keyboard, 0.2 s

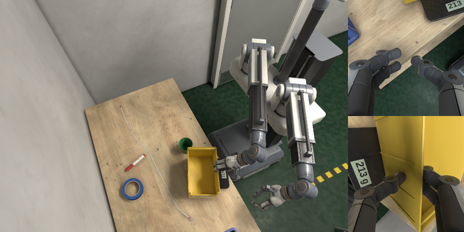R 171 1145 397, -62 79 0, -78 -62 2, 3, tips 0 -8 145, 12 11 146, -12 11 146. L 338 1161 250, -62 78 2, 27 19 94, 14, tips 0 16 145, 12 -15 147, -12 -15 147. Camera 1261, -4 85 53, 100 5 0

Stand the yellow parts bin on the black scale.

R> z5 thumb 0 -3 0 index 0 3 0 middle 0 3 0 L> x1
